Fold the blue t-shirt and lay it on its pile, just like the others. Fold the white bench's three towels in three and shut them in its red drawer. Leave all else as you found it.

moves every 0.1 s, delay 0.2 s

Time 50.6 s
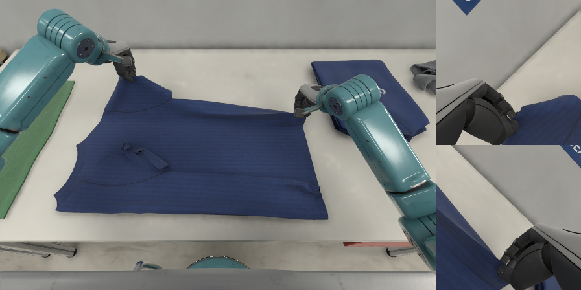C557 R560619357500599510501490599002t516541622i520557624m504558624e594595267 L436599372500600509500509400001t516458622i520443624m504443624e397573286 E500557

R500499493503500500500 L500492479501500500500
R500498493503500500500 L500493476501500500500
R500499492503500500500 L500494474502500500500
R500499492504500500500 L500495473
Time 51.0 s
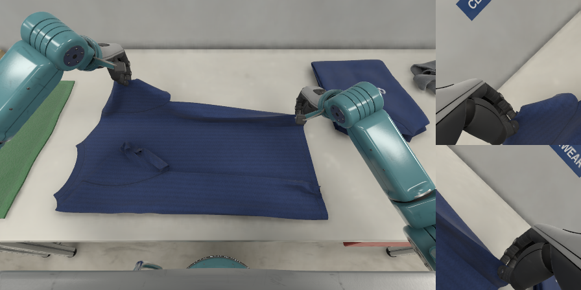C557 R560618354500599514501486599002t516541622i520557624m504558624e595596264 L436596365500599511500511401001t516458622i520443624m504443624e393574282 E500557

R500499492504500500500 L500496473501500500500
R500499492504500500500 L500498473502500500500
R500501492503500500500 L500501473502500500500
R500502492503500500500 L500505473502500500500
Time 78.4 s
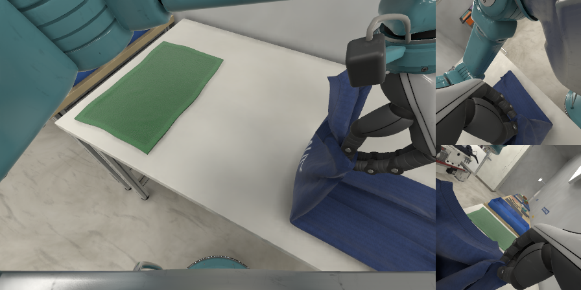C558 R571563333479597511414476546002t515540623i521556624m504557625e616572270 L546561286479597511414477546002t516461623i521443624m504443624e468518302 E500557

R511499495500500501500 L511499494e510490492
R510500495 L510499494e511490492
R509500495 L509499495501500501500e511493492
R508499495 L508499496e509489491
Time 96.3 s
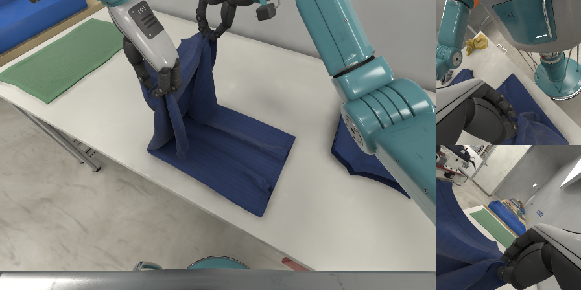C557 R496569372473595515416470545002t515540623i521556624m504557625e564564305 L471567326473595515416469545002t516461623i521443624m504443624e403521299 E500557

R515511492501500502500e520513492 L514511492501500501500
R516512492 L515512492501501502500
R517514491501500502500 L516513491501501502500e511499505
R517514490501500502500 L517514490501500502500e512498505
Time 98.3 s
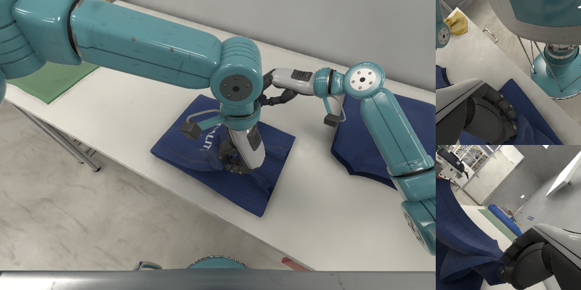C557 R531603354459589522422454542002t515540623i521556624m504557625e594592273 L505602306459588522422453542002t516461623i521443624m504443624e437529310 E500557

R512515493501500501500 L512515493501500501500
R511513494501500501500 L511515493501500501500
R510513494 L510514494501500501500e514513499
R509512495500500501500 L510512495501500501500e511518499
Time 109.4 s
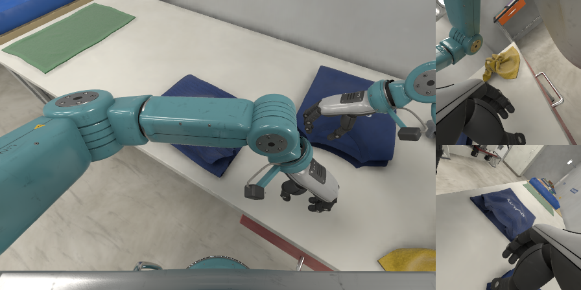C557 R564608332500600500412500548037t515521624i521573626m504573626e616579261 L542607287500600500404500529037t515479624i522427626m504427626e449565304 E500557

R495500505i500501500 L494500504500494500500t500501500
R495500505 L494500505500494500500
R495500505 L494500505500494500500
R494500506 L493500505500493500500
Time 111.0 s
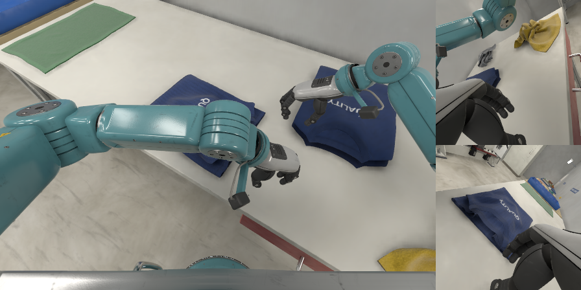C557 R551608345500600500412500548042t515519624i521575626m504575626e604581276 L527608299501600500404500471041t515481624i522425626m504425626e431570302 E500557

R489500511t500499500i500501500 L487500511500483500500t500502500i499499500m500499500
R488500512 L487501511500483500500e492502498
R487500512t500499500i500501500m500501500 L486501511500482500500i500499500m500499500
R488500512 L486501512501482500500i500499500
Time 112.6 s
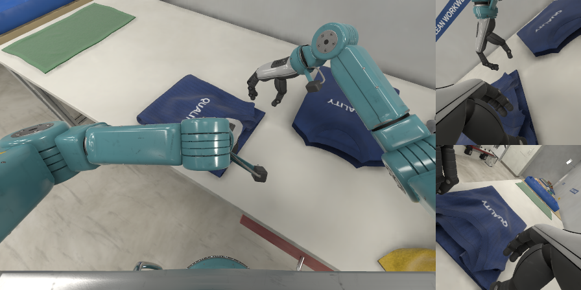C557 R531609364498600501412498547048t515515624i522578626m504578625e584578292 L504610318500600502479502402049t515485625i521422626m504421626e427577297 E500557

R490505508i500501500m500501500 L490504509501484500500
R492505508501500501500 L491504508501485500500
R493504507t501499500 L492504507501486500500i500499500m500499500
R494505506 L494505505501487500500
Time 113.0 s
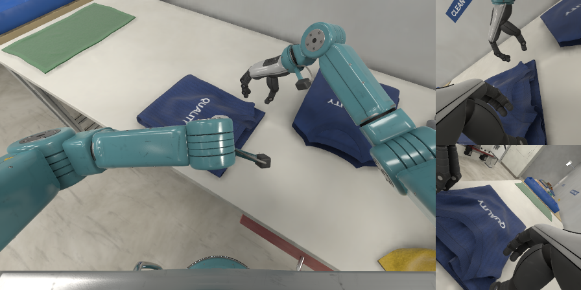C557 R528611367498600501412498547049t515515624i522579626m504579625e580578294 L500611322500600503500503400050t515485625i521421626m504421626e429579296 E500557

R495506504500500501500 L495505505501487500500e507502499
R496506503 L495505504501488500500
R497505503t500499500m500501500 L496505504501489501500t500501500
R497505503501500500500 L498505502500490501500e507500501
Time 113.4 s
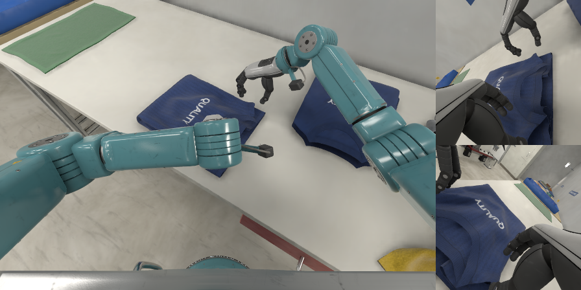C557 R525614370496600501412496547050t515514624i522579626m504579625e577577296 L497614324499600504522504403050t515485625i521420626m504420626e432581295 E500557

R498505502501499501500 L499505501500490500500e505489508
R499506501 L499505501501491500500e503482513
R500506500 L499505501501492500500e504483512
R500507500 L500507500500495500500e503491506
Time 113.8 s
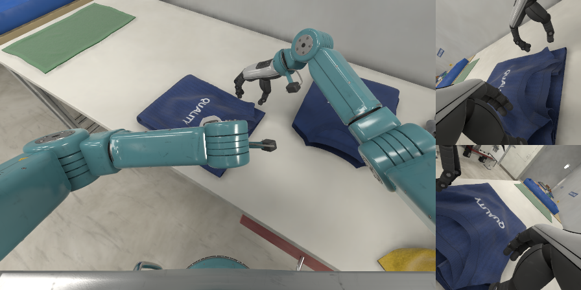C557 R524616371496600502411495546051t515514624i522579626m504580625e575578296 L497616325498600505536505407051t515486625i521420626m504420626e434578298 E500557

R500509500 L500509500500497500500
R500513500 L500513500
R500516500 L499516500500499500500
R500516500 L500516500500499500500
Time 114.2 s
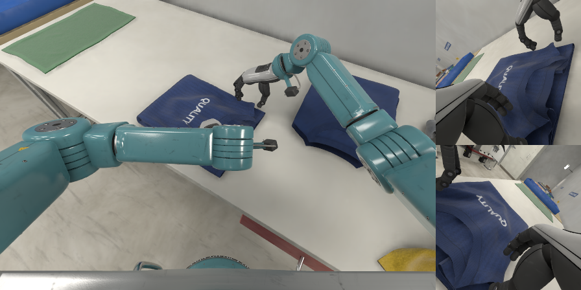C557 R524620371496600502411495546051t515514624i522579626m504580625e575579295 L497620325498600505541506409051t515486625i521420626m504420626e435576299 E500557

R500516500 L500517500500499500500
R500516500 L500516500500499500500
R500515500 L500514500
R500509500 L500509500
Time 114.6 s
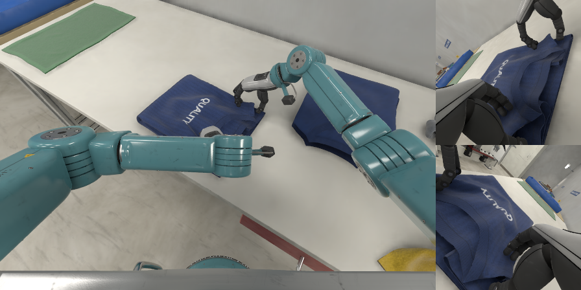C557 R524627371495600502411495546051t515514624i522579626m504580625e573580294 L497627325498600505542506410051t515486625i521420626m504420626e435579297 E500557

Ri499501500
Rm500500501
Lt501501500m500499500
Ri500502500 Li500499500
R501504500m501501501
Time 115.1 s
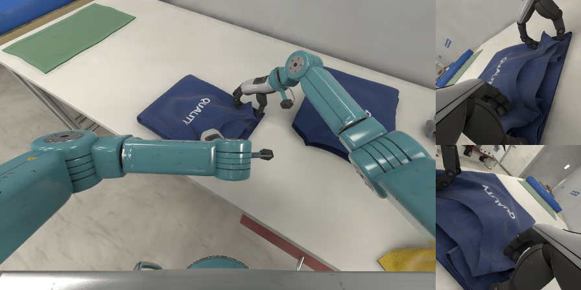C557 R524628371495600503411494546051t515513624i521579626m504579625e573581295 L497628325498600506543506410051t514486624i521420626m504420625e436580296 E500557

hold
hold
Rm500502501
Lt502501500
Rt500501500
Rm500502500
Lm501500500
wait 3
Rt500501501
Lt501501500
hold
Lm499500500
Li500499499
Ri501501500m499501501
Rt500500499
hold
Lt501501501i500499501
hold
hold
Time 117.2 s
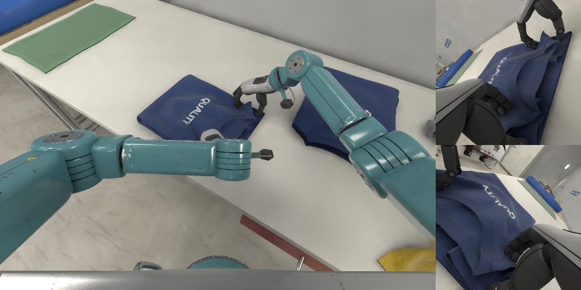C557 R524628371495600503411495546052t515513624i522580625m504580626e573581295 L497628325498600505542506410052t515487624i521420624m504420625e436580296 E500557

Ri500501499m500502500
R500504500t500502500i500499500m500499500 Lt501499499i500501500
Rt500508500i499495500m500497500 L499504501t501493499i500505500m500502500
R499504501t501514499i499491500m500495500 L499504502t501487498i500508499m500504499
R498504501t501517498i499489499m500494499 L498503502t501484498i500511499m500506500
R498504501t501514498i500489499m500493499 L498503502t501486498i500511499m500506500
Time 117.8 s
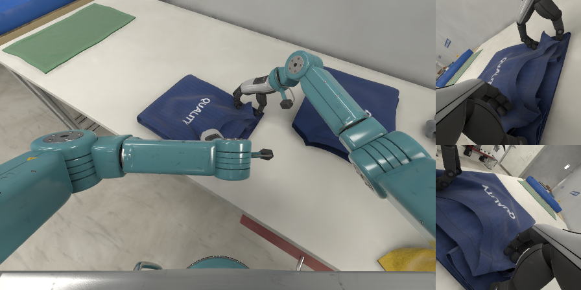C557 R524628371495600503411494546046t515517624i521578625m504578625e573581294 L497628326498600505542506410048t515483624i521421625m504421625e435580296 E500557

R499504501t501510498i500491499m500494499 L499503502t500489498i500510499m500506500
R500503501t500508499i500491499m500494500 L499503502t500492499i500509499m500506500
R500503501t500505499i500494499m500495500 L499503502t500494499i500508499m500505500
R499503501t500505499i500494499m500495500 L499503502t500495499i500508499m500505500
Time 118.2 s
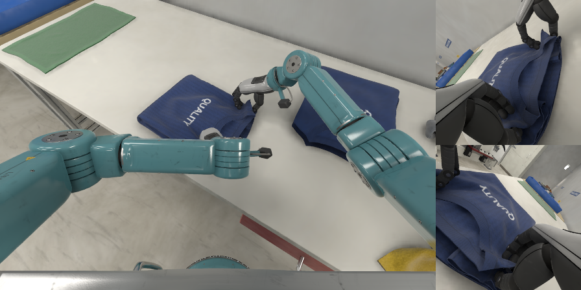C557 R523628372495600503411494546023t516532622i521568625m504571624e572580295 L496628327498600506543506410024t516468622i521430625m504428624e435580296 E500557

R499503500t500503500 L499503501m500504500
R499503500t500506499i500494499m500495500 L499503501t500495499i500507499m500504500
R499504501 L499503501t500497500m500503500
R499503501t500507498i500494499m501495500 L499503501t500496500i499506499m500503500
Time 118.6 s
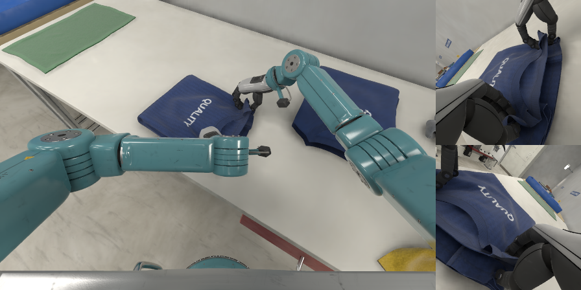C557 R522628372495600503411494546015t517535622i521563624m504566624e571580295 L496628328498600506543506410012t516462621i521437624m504435624e435580296 E500557

R499503501t500508498i500494499m501495499 L499503501t500496499i499506499m500503500
R499504501i500494499 L499503501t500495499i500506499m500503500
R499504501t500509498i500494499m500496499 L499503502t500495499i500506499m500504500
R498504501i499494498m500496499 L499503502t500495499e499497502
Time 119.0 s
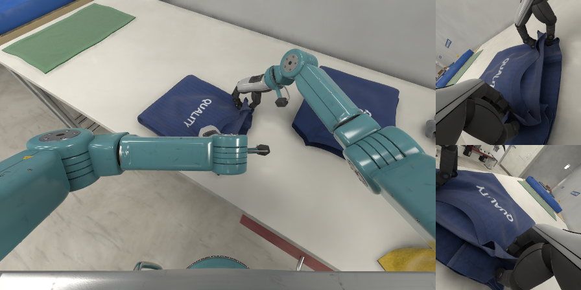C557 R521628372495600503411494546011t517536622i521561624m504563624e570580296 L495628328498600506543506410006t516460621i521440624m504437624e434580297 E500557

R498504501t500509497i499494498 L499503502t500494498i500506498m500503499
R498504501t500510497i499493498m500496499 L498503502t500493498i500506498m500503499
R498504501
R498504501 L499503502
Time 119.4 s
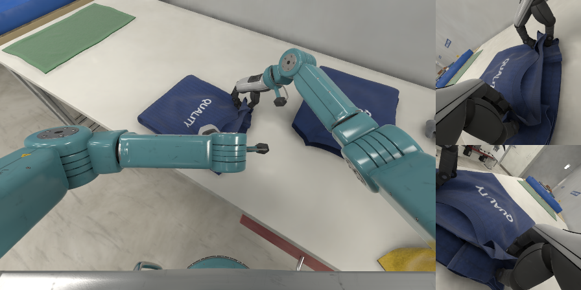C557 R520628373495600503411494546009t517536623i521560624m504561624e569579296 L495628329498600506543506410003t516459622i521443624m504440623e434579297 E500557

R498504501 L498503503m500502500
R498504501m500496499
R499504501 Lt501493497
Li499506499m500502500
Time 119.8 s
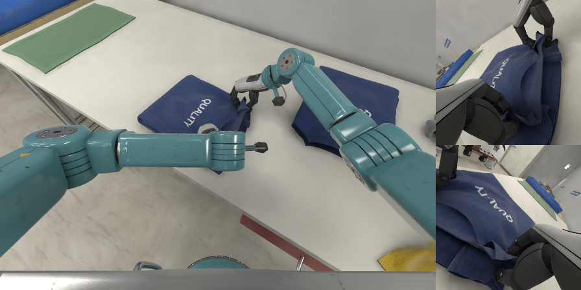C557 R519628373495600503411494546008t517536623i520559624m504560624e568579297 L494628330498600505542506410002t516459622i521443623m504442623e433578297 E500557

Rt500511496i500493498
hold
L499503501499499500500t501491497
Lm500502500
hold
R500503500 L499502500i500506498
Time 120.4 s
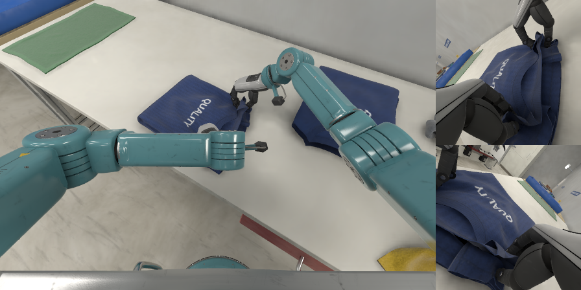C557 R519628373495600503411495546008t517536623i520559624m504560624e568578297 L494628330498600505543506410001t515460622i521445624m504443624e433578297 E500557

R500501500 L499500500t501490497
R500498500 L498497501m501502499
R499495501t500511497 L498494501
R499492501 L498491501t501490497i499507498m500503499
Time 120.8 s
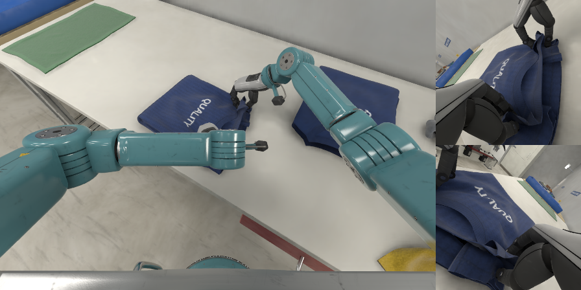C557 R519628373495600503411495546007t516537623i520559624m504559624e568578297 L494628330498600505543505410001t516459622i521444624m504443624e434578297 E500557

R499489501 L498489501500500501500
R499486502501500502500 L498487501501500502500
R498484502503500504500t500510496i500492497m500496499 L498485501502500504500t501489496i500509497m500503499
R498484502504500505500 L498483502503500506500
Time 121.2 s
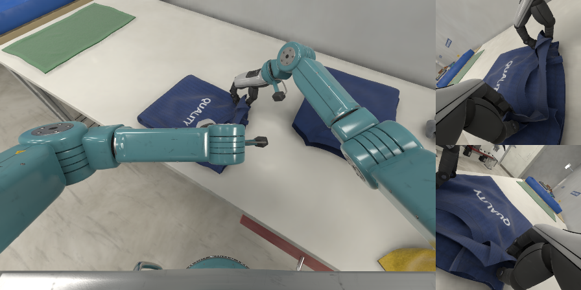C557 R519624373495600502411495546006t516538623i521559624m504559624e568578297 L493624330497600505543506410000t515459623i520444625m504444624e433577298 E500557

R497484502504500506500 L498484502503500507500e507483510
R497485503503500506500 L498485501503500507500e507471516
R497487503503500505500 L497487502502500506500e507466516
R497489502503500504500 L496489502502500505500e506470513
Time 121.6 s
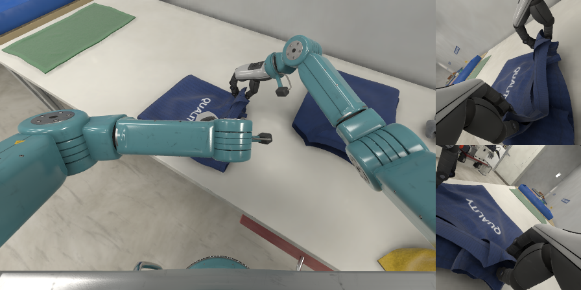C557 R517617374488599508412485545006t516538623i521559624m504559624e570578296 L492617331489599509542513410000t515459623i521444625m504444624e435573301 E500557

R498491502503500504500 L497491501502500504500e505477508
R498494502502500503500 L497493501501500503500e504484505
R498495502501500503500 L498494501500500503500e503488504
R498497501501500502500 L498497501500500502500e503493503
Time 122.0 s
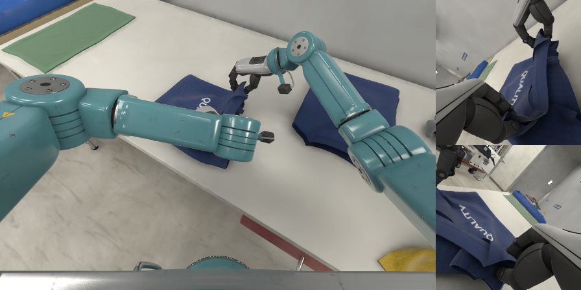C557 R516612376481597512413478545005t516538623i521559624m504559624e571579296 L490612332481597513541519411000t515459623i521444625m504444624e438559307 E500557

Le501496501
R500499500
hold
hold
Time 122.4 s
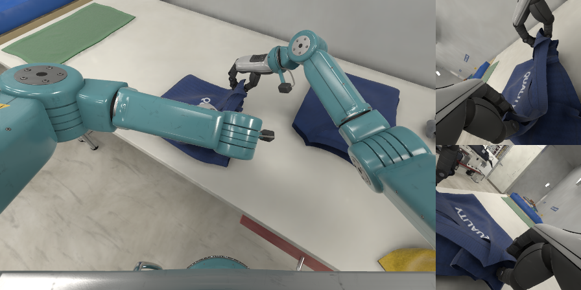C557 R515611376480597513414476544005t516538622i521559624m504559624e572579296 L490611332480597513541520411000t515458623i521444625m504444624e438557307 E500557

hold
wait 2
R501501500 L501502499
R502503499499500499500 L501503499500501499500e500496501
R503505498 L502505498500503497500e498493502
